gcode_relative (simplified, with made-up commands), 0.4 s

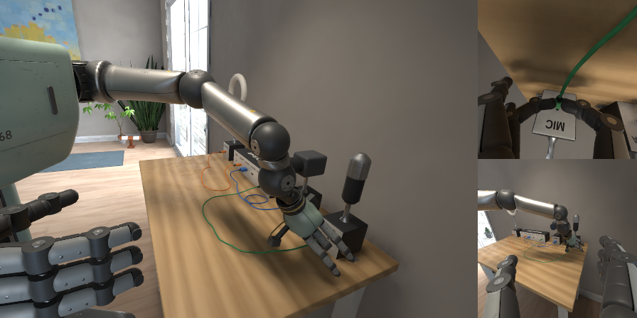R 421 -234 274, 56 82 -7, 83 -56 4, 126, tips 0 -75 145, 23 74 147, 0 74 147, -23 74 147. L 758 65 39, 54 21 -82, -50 86 -11, 5, tips 0 14 129, 23 -77 145, 0 -9 131, -23 -77 145. Base. Camera 581 -414 426, -6 93 -35, 99 9 6

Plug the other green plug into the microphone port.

T2 G91 G1 X6.5 Y2.9 Z0.9 A0.0 B0.0 C0.0 S0.0
